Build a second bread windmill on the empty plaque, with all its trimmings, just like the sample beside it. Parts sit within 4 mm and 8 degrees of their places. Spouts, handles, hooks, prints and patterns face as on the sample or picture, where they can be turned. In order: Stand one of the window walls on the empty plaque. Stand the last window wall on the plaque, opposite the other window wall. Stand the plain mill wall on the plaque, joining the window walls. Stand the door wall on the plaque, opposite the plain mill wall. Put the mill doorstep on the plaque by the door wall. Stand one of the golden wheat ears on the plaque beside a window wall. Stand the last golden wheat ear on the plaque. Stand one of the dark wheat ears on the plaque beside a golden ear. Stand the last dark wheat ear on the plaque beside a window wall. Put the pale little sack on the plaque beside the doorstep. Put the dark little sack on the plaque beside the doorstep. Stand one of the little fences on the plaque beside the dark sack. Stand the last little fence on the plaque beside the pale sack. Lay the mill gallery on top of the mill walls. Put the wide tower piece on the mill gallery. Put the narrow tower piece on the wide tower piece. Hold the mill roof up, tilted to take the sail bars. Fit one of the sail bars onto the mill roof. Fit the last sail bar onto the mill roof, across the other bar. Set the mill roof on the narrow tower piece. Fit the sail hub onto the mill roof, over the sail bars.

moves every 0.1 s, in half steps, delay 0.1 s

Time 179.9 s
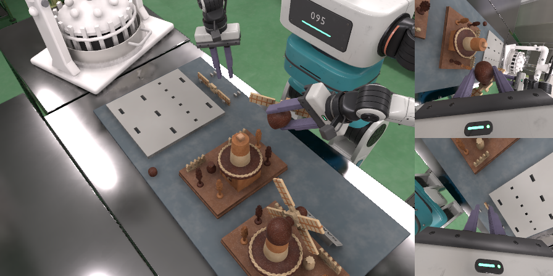C550 R501712489511599496401511504025e474644565 L533687418438563547440423523051e647652369

R492538529500464507500
R491538527500464507500
R492540524500464507500e506510520
R492540524500464507500
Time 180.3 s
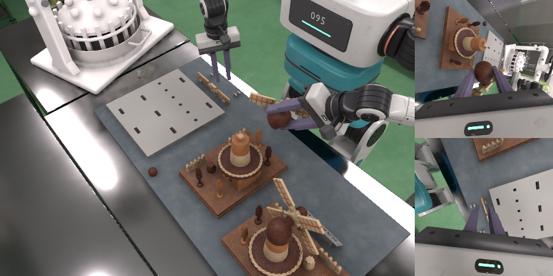C550 R499721495506600498403506476025e476647569 L533687418438563547440423523051e647652369

R492540522500464507500
R494542520502464506500
R495546518502464506500
R494548516502468506500
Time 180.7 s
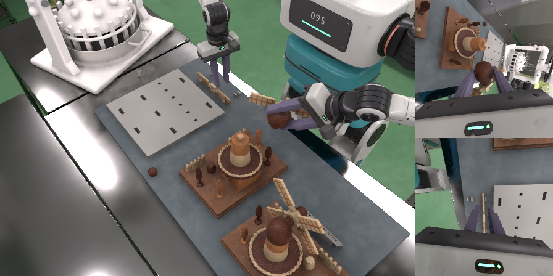C550 R498731499502600499413501450025e476651571 L533687418438563547440423523051e647652369

R496544512502478503500
R499534506501488502500
R501518502
R500506500
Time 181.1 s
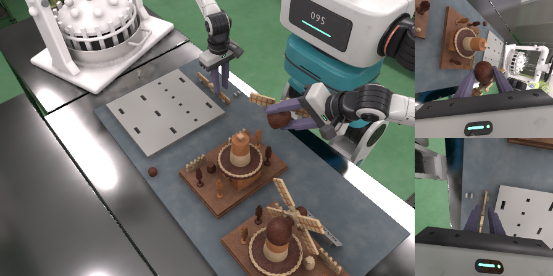C550 R497738501500600501420500440025e476654571 L533687418438563547440423523051e647652369

hold
hold
R499506498
R499516498
R500528500
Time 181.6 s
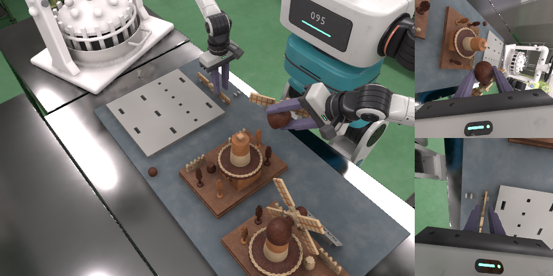C550 R497739501500600501420500441025e476654570 L533687418438563547440423523051e647652369

R500536500
R500532500
R500520500e496500498
R500510500
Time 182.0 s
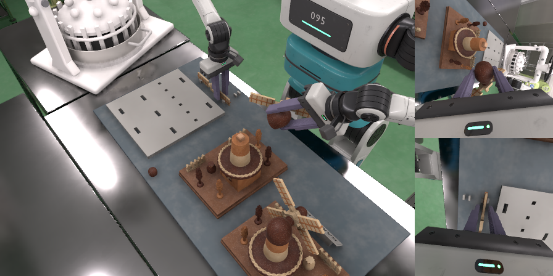C550 R497746501500600501420501441025e475656569 L533687418438563547440423523051e647652369

hold
hold
R500500500500500500474
hold
hold
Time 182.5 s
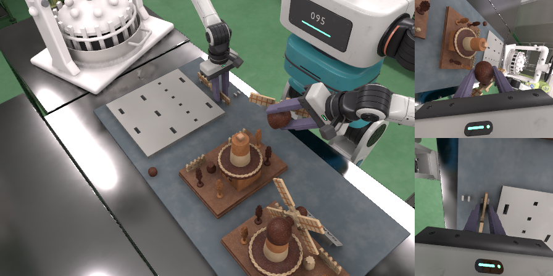C550 R497747501500600501419500441025e475656569 L533687418438563547440423523051e647652369

hold
hold
hold
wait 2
R500486500
